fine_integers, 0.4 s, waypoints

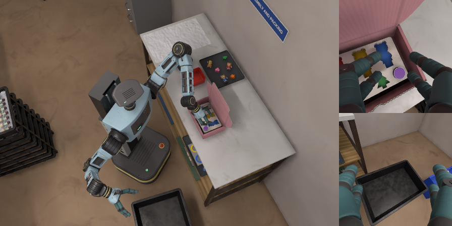R 318 -445 936, 84 13 -53, 27 -94 19, 112, tips 19 -66 131, 19 66 131, -19 66 131, -19 -66 131. L 465 222 923, 60 15 -79, 45 -88 17, 41, tips 19 29 131, 19 -28 131, -19 -31 132, -19 28 131. Base. Camera 668 -530 2519, -25 38 -89, 87 49 -3
31763,-44531,93570,26667,5255,15027,11170,1858,-6584,13116,1857,6569,13122,-1857,6569,13122,-1857,-6568,13122,46466,22228,92264,28598,7718,10179,4088,1859,2861,13093,1857,-2847,13127,-1857,-3125,13166,-1857,2820,13073,0,0,0

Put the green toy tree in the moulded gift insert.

31755,-44481,93601,26655,5255,15021,11170,1858,-6583,13116,1857,6567,13122,-1857,6567,13122,-1857,-6567,13122,37311,33239,100931,28475,11998,9056,4064,1859,2865,13090,1857,-2854,13121,-1857,-2852,13148,-1857,2865,13055,8,-21,-3
